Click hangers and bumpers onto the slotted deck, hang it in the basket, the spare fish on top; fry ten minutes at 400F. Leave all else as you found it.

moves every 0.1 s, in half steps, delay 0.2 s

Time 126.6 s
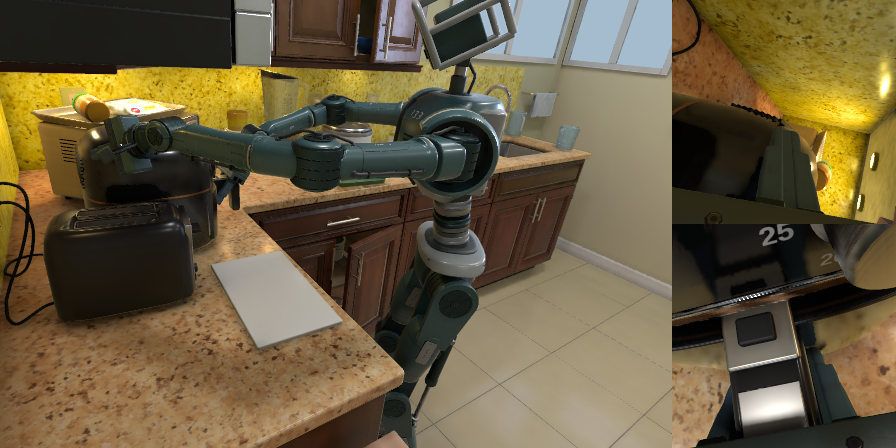C525 R421614524452582469445500584036e505553587 L374568460413533537473406521000e493552423

hold
hold
hold
L502498502
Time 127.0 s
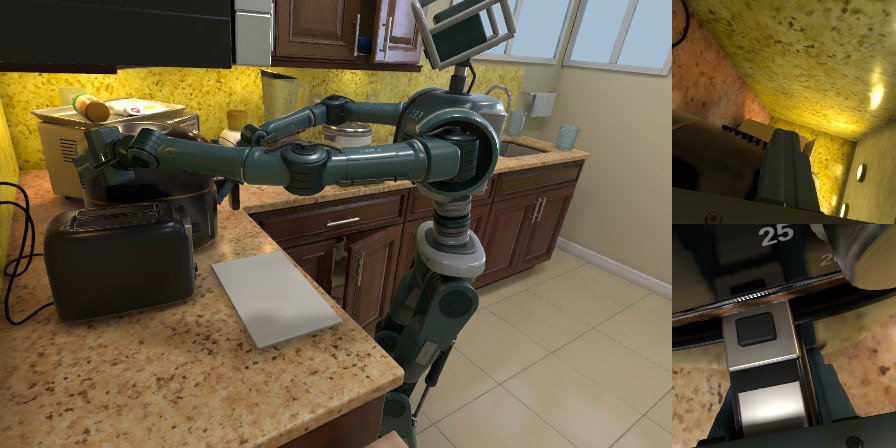C525 R421614524452582469445500584036e505553587 L368571460413530538474405516000e491555430

hold
L505500505
L508504513
L509506517
L509504517
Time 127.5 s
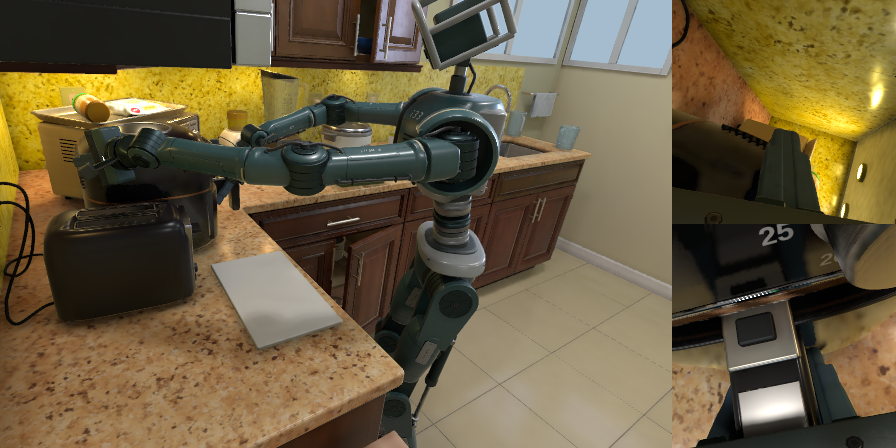C525 R421614524452582469445500584036e505553587 L368572461413530538474405516000e491555430

R501488504 L513500514
R510488508 L519498515
R517488513 L526496522
R523488514 L531496527
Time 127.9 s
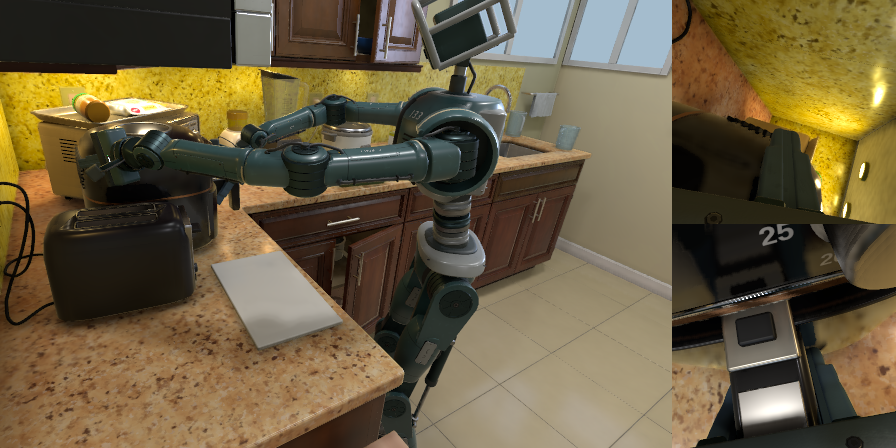C525 R421614525452582469445500584036e505553589 L369573463412530537474405516000e492554426

R521488514 L532496531
R519492513 L530496533
R516492511 L528498531
R516492507 L524498530
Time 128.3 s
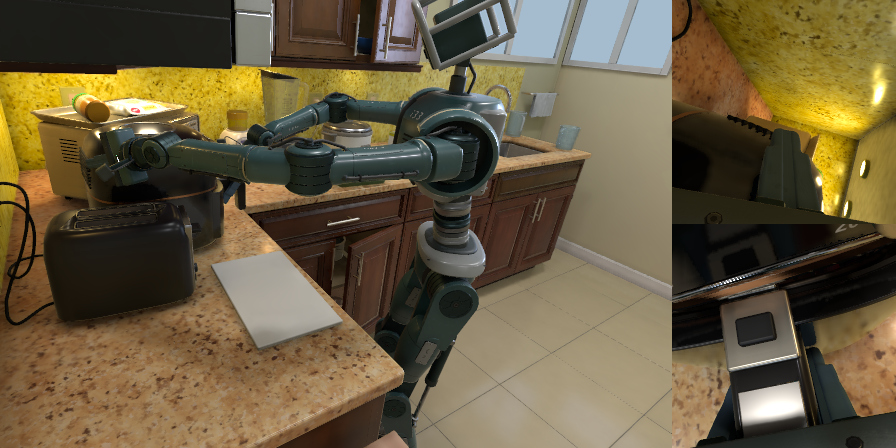C525 R425614528451582469446500584036e507552594 L374573464412530536474405516000e494550420

R511492502 L519498527
hold
L512498522
hold
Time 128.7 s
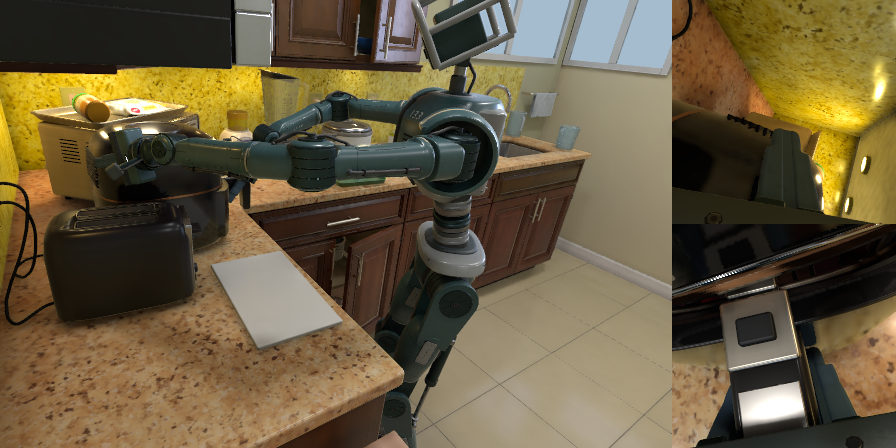C525 R428614530451581469447500585036e508551597 L376573466412530536474405516000e495549419

hold
R490492502494494511500
R481492506
R474492503492496514500
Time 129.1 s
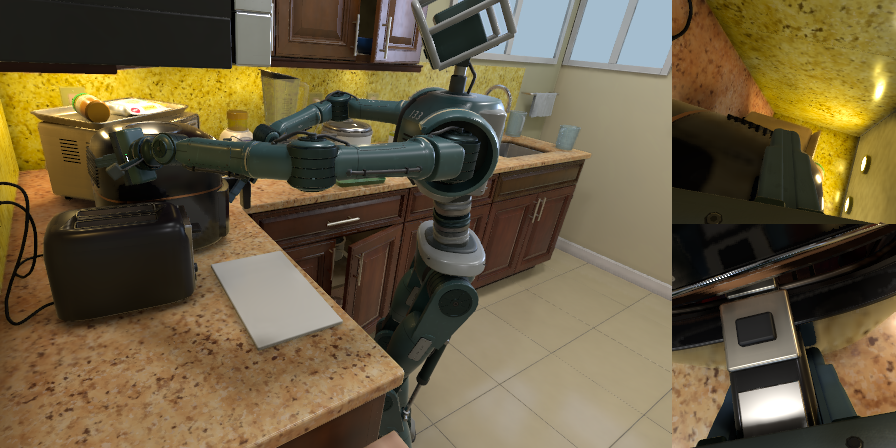C525 R428614530451581469446500584036e508551596 L376573466412530536474405516000e495549419

R475494498494500511500
R481494495
R484494493496502509500
R482496493
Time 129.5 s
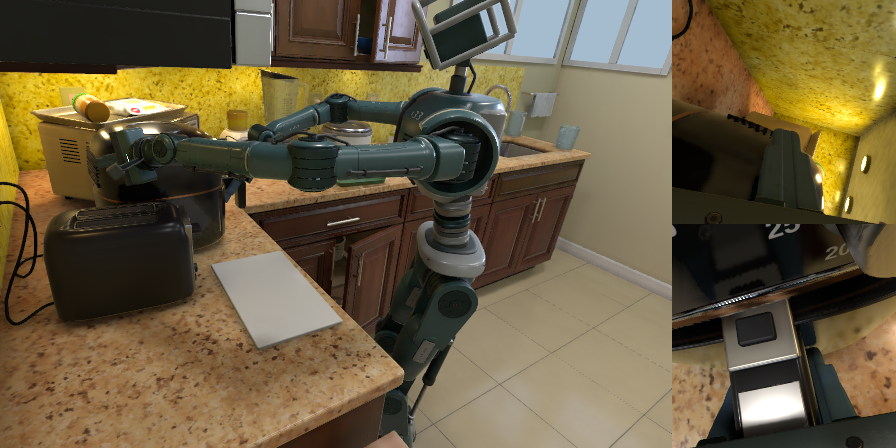C525 R423615529452581467443500582036e507553594 L377573466412531536474405516000e495549419

R478496490497504507500
hold
L509498525502506500500
hold
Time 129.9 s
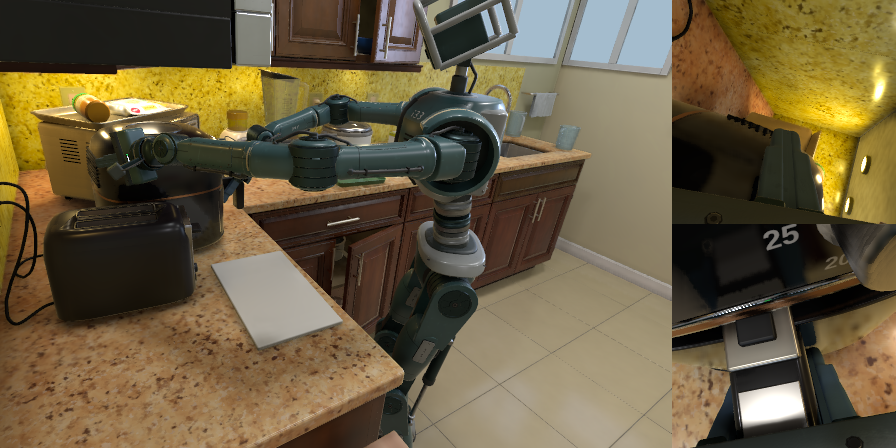C525 R422615529451580466443500582036e507554593 L377573466412530536474405516000e495549419

hold
R489496482
R489496476 L511498526
R490496469500506502500
R492496465 L513498528
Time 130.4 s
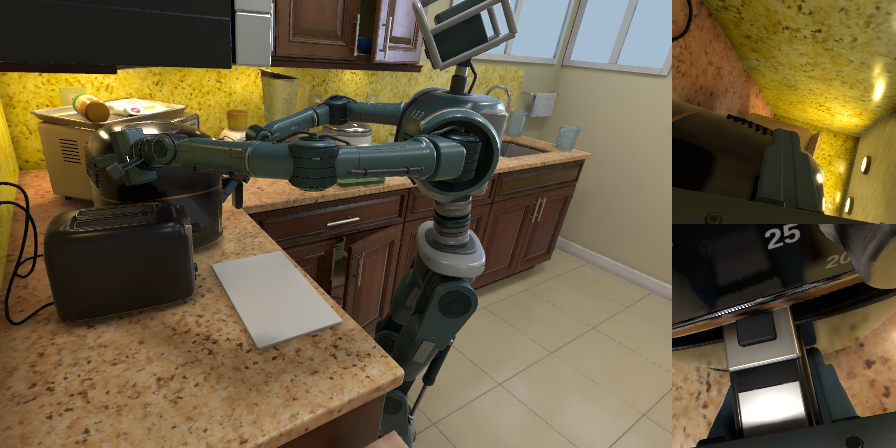C525 R422615529451580466443500582036e507554593 L377573466412530536474405516000e495549419

R491496463
R490496465502500500500
R488496468 L514498530
hold
